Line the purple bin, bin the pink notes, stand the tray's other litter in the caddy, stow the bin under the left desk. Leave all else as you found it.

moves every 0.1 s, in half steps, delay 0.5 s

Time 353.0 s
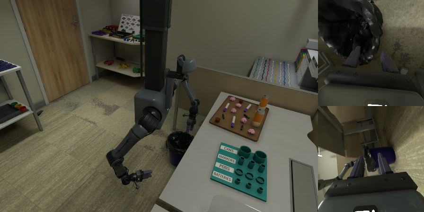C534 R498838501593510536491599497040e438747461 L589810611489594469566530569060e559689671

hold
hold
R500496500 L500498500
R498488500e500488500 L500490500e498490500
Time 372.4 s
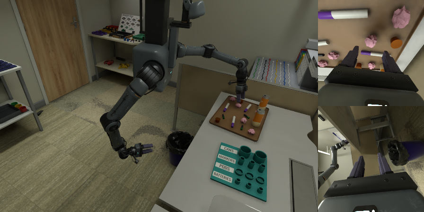C534 R498762501593510536490599497040e437672461 L674697577519597482569500572070e602616630

hold
L500500500
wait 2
L500532498
L500562496
L496564496
L498546498
L500530500
L500520502500500500497
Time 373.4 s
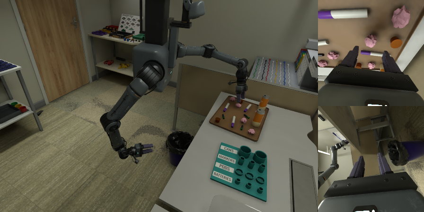C534 R498762501593510536490599497040e437672461 L675698577519597482569500572070e602617629

L502510500
L500506500
L500502500500500500497
hold
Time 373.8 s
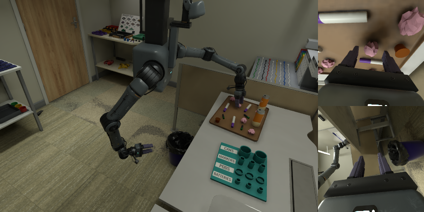C534 R498762501593510536490599497040e437672461 L674710576518597482569500572070e602622627

L500500500500500500497
L500500500
L500500500500500500497
hold
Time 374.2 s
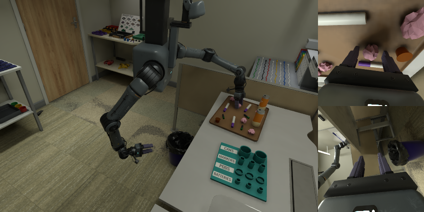C534 R498762501593510536490599497040e437672461 L674712576519597482569500572064e602623627

L500500500500500500497
hold
L500500500500500500497
hold
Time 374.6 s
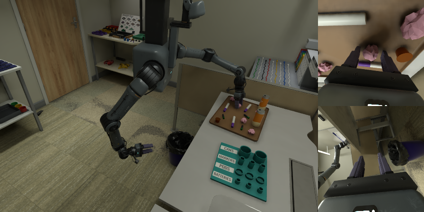C534 R498762501593510536490599497040e437672461 L674712576519597482569500572058e602623627

L500500500500500500497
hold
L500500500500500500497
hold
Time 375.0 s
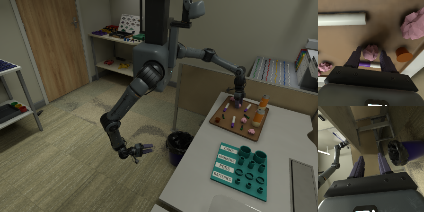C534 R498762501593510536490599497040e437672461 L674712576519597482569500572052e602623627

L496492500500500500497
L478460503
L456432505500500500497
L432434508e468470565
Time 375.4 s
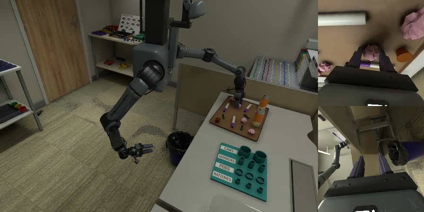C534 R498762501593510536490599497040e437672461 L674712576519597482569500572046e602623627

L410456508500500500497e462476567
L398478506
L394492507500500502497
L392502509
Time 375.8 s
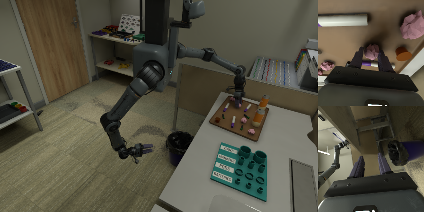C534 R498762500593510536491599497040e437672461 L671706576519597482569500572040e600620633

L394508509498500500497
L394512509
L394516509
L396522506
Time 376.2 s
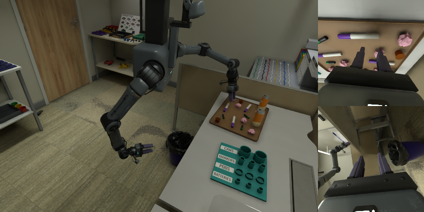C534 R498762501593510536490599497040e438672461 L651698578519597482569499572034e591617647

L398528506
L402536508
L406546508
L412558506
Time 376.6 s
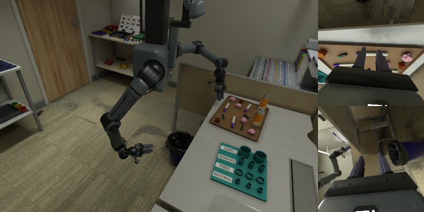C534 R498762501593510536491599497040e438672461 L631699580520596482569500572031e583617655

L420568506e482510508
L430578506
L442584505
L450592505
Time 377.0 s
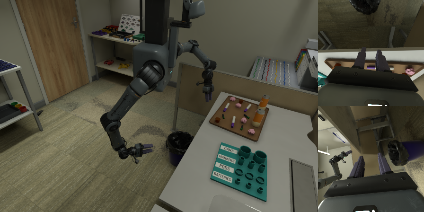C534 R498762501593510536490599497040e438672461 L606706582519596482569500572031e572617663

L456596503
L464598501
L470600501
L472600501
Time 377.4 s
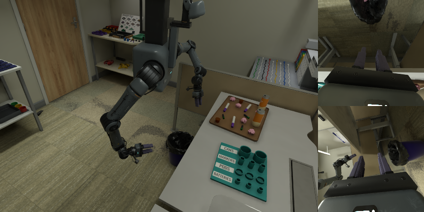C534 R498762501593510536490599497040e438672461 L589722583519596482569500572031e569622664

L470600503e511558466
L470600503500500500500
L474600503
L470602501
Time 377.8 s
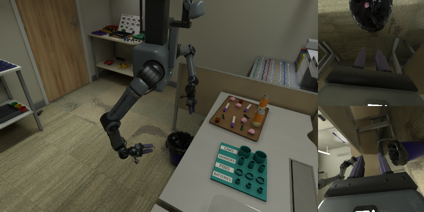C534 R498762501593510536490599497040e438672461 L580744584519597482569500572031e570633660

L470602501
L472600503e489566450
L474600503e487566444
L476600501e479566440
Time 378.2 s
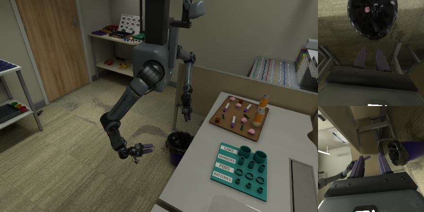C534 R498762501593510536490599497040e438672461 L574766585519597482569500572031e571646652

L480602500e468568437
L486604502e462568431
L492602502e456566423
L498588502e454558423
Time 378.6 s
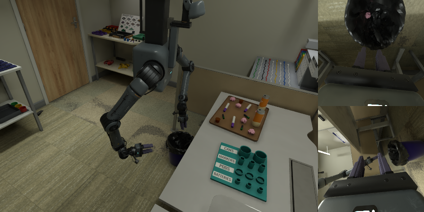C534 R498762501593510536490599497040e437672461 L568789585519597482569500572031e568662641

L502578502
L502562504
L500532504
L502510504
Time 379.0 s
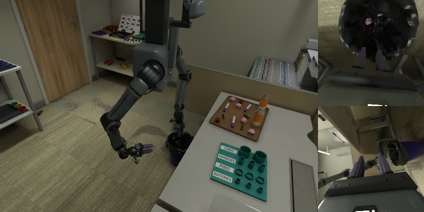C534 R498762501593510536490599497040e438672461 L564809585519596482569500572031e563673630

L506500506
hold
hold
L500470498
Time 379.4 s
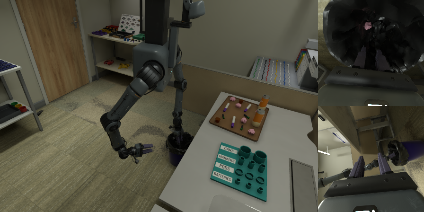C534 R498762501593510536490599497040e438672461 L563827585519596481569501572031e551685613

L500438500
L506420508500500500539e558446583
L510408504e556440577
L514400498e550434577
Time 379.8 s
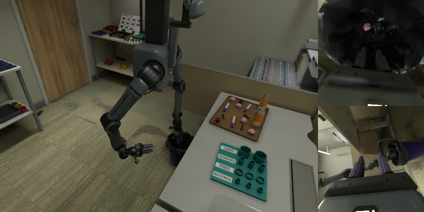C534 R498762501593510536491599497040e438672461 L564828585519597482569500572031e550686611

L518396496e540430573
L522396497e534430565
L528394499e527430559
L530394499e521430556
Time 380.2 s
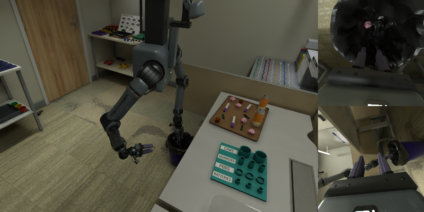C534 R498762501593510536491599497040e438672461 L564814586519597482569500572031e562674628

L528396497e513430550
L528396495e507432546
L528396497e505432544
L528396499
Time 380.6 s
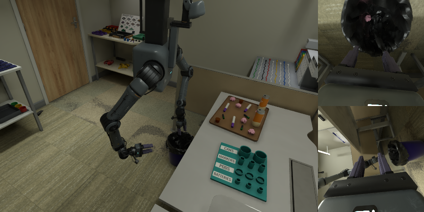C534 R498762501593510536491599497040e437672461 L568791585519597482569500572070e570659643

L528396499
L528396497
L528396497
L530398497502500500500
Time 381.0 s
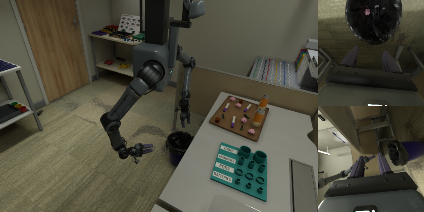C534 R498762501593510536490599497040e438672461 L575768584519596482569500572070e572644653

L534398497
L540400497
L550406497
L558410497
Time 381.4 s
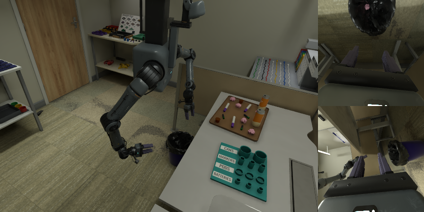C534 R498762501593510536491599497040e438672461 L581745584519596481569500572070e570630661

L568416494
L576424494e526472489
L586436492e530482485
L594446492e532492481
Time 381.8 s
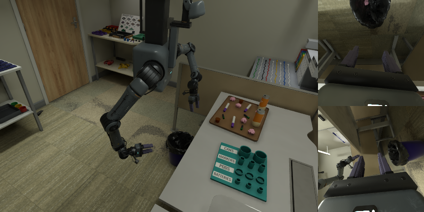C534 R498762501593510536491599497040e438672461 L588723583519596482569500572070e569621664

L598460492e537492475
L604466492
L604474492
L604478492
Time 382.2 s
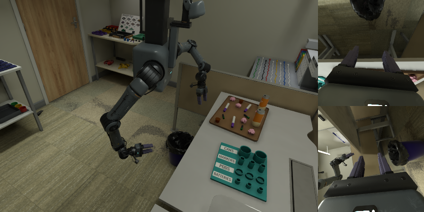C534 R498762501593510536490599497040e438672461 L604705582519597482569500572070e574616662

L604480492
L606482489
L608488491
L608492491
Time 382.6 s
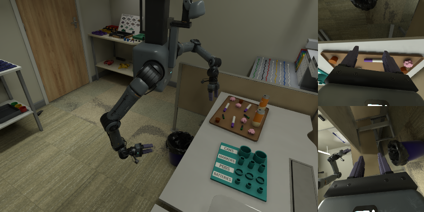C534 R498762501593510536490599497040e438672461 L626696580519597482569500572070e583615656

L606500491e548494435
L600510492
L574516494
L540524499
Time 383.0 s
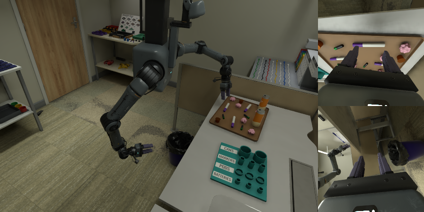C534 R498762501593510536490599497040e438672461 L649693578518597482569500572070e592615645

L514522502
L502514502
hold
L502502500
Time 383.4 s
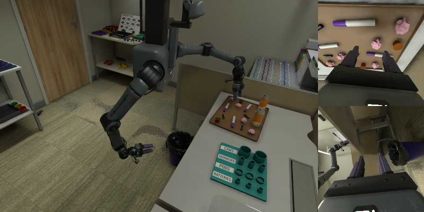C534 R498762501593510536491599497040e437672461 L671693576518597482569500572070e602615631

hold
hold
L500532504
L500562508
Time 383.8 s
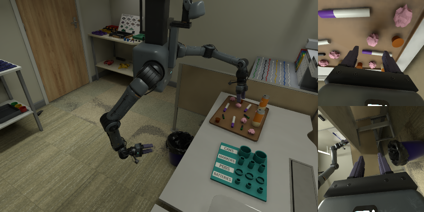C534 R498762501593510536490599497040e437672461 L674697576519597482569500572070e602616629

L498564504
L500548500
L502532500
L500520502500500500497
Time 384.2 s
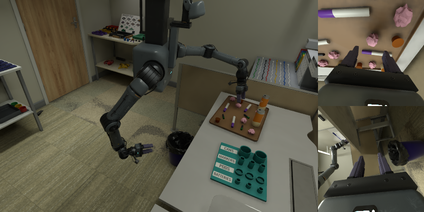C534 R498762501593510536490599497040e437672461 L674697576519597482569500572070e602618629

L500510500
L500506500
L500502500500500500497
hold
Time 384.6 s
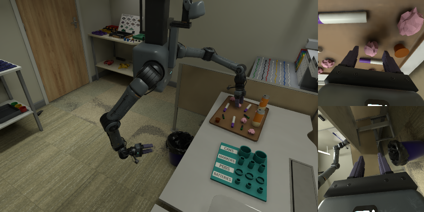C534 R498762501593510536490599497040e437672461 L674710576519597482569500572070e602623627

L500500500500500500497
hold
L500500500500500500497
hold
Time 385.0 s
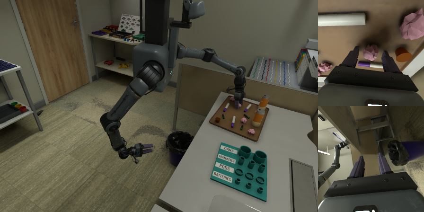C534 R498762501593510536490599497040e437672461 L674712576519597482569500572064e602623627

L500500500500500500497
hold
L500500502500500500497
hold
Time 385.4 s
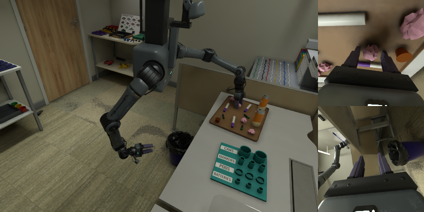C534 R498762501593510536490599497040e437672461 L674712576519597482569500572058e602623627

L500500500500500500497
hold
L500500500500500500497
L500500500
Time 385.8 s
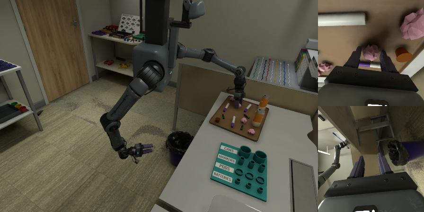C534 R498762501593510536490599497040e437672461 L674712576519597482569500572052e602623627

L500500500500500500497
hold
L500500500500500500497
hold
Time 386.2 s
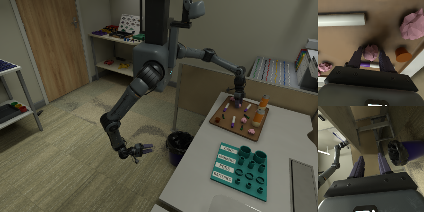C534 R498762501593510536490599497040e437672461 L674712577519597482569500572046e602623627

L500500500500500500497
L490480500
L470446503
L446430505500500500497
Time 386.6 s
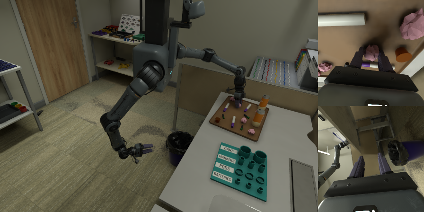C534 R498762501593510536490599497040e437672461 L674712577519597482569500572041e602623627

L422442508e464472567
L404464508e458476569
L396484506500500502497
L394498507
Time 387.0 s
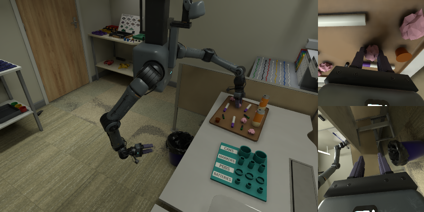C534 R498762501593510536490599497040e437672461 L673709576519597482569500572039e601621631

L394504507
L394510509498500500497
L394512509
L394516509
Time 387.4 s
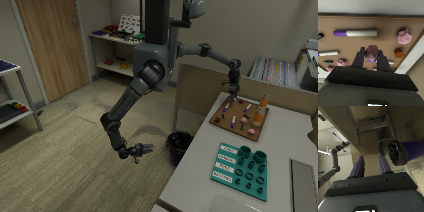C534 R498762501593510536491599497040e437672461 L655698578519597482569499572036e592617645

L396522506
L400532506500502502497
L402540508
L408550508
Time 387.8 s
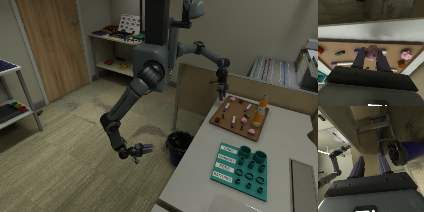C534 R498762501593510536491599497040e437672461 L632699580520596482569500572034e582617656

L414562506
L424572506
L434580506e490518500
L444588505
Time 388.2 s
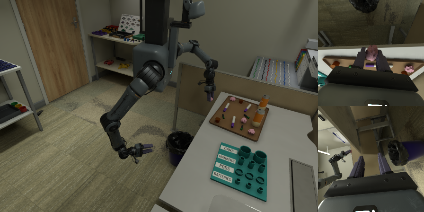C534 R498762501593510536490599497040e437672461 L609705582519597482570500572033e573617662

L454594503
L458598503
L466600501
L470600503
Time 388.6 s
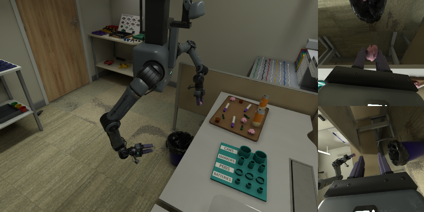C534 R498762501593510536490599497040e437672461 L591719583518597482570500572032e569621664

L472600503
L470600501e507560466
L470600501e507562460
L472600501e501564458
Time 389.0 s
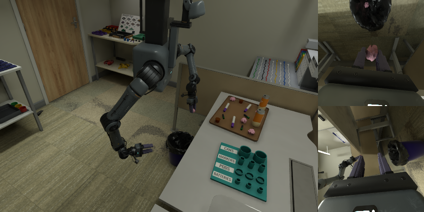C534 R498762501593510536490599497040e437672461 L582737584518597482570500572032e569628662

L470602503e495568456
L470600503e489568454
L470600503e485566450
L474600503e481568444
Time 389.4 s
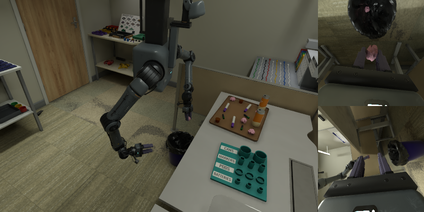C534 R498762501593510536490599497040e438672461 L575763585518597482570500572032e571644654

L478602501e475568441
L482602500e466568435
L488604500e460568427
L494598502e456564423
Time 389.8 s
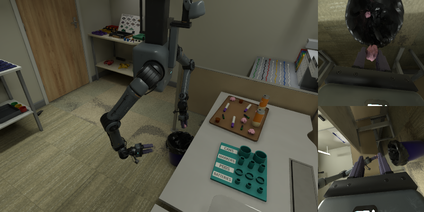C534 R498762501593510536490599497040e438672461 L568785585518597482570500572032e569659643

L500584502e452556421
L502576502e446550415
L502552502
hold
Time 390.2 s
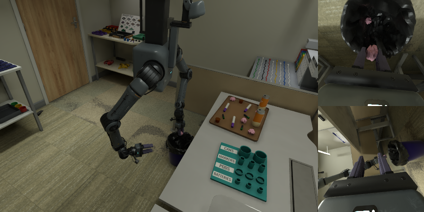C534 R498762501593510536490599497040e438672461 L564808585518597481570501572032e562674629

L504502508
hold
L502500504500500500528
hold
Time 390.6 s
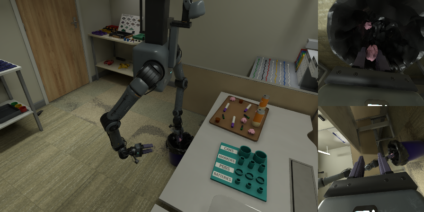C534 R498762501593510536490599497040e438672461 L563826585518597481570501572032e551685612

hold
hold
hold
hold
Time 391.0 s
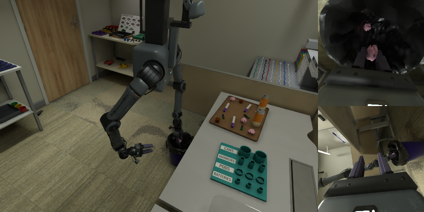C534 R498762501593510536491599497040e438672461 L563827586518597482570500572032e551685612

L500498500
L500478498
L502448500
L504426504500500500510
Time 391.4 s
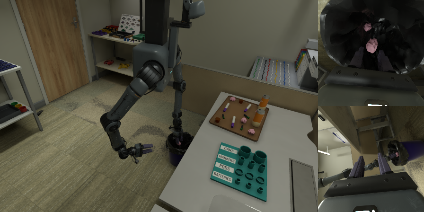C534 R498762501593510536490599497040e438672461 L563827585518597481570501572058e551685612

L508412504500500498500e552442579
L512402500498502498500e550434575
L520398500496504498500e542430573
L528400501496506496500e534430567
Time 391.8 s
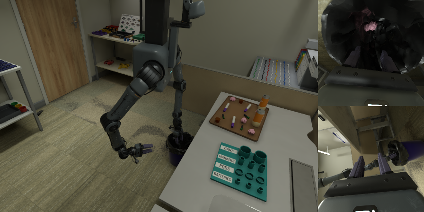C534 R498762500593510536490599497040e438672461 L563824585518597481570501572060e555681619

L530400503494506496500e526430563
L530400503494506496500e519428560
L530400503494506496500
L532400501494506496500
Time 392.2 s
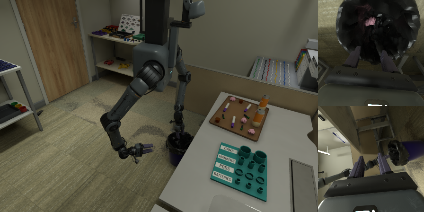C534 R498762501593510536490599497040e438672461 L565804586519596481570500571067e566667636

L532400503496508496500
L532400503496508496500
L532400503494506496500
L532400503494506496500
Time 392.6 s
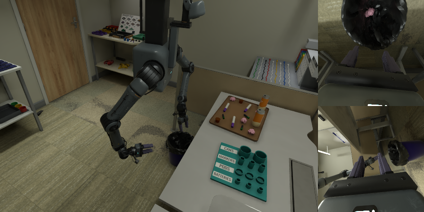C534 R498762501593510536491599497040e438672461 L572782586521595477573500568070e570652649

L532402503496506496500
L532400503496506496500
L534402503494506496500
L536402503494506496500
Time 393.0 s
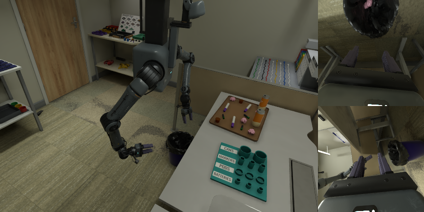C534 R498762501593510536491599497040e438672461 L579759587523593472577501564070e568635660

L542406505496506496500
L550408507496506496500
L558414507496506498500
L564420508496504498500
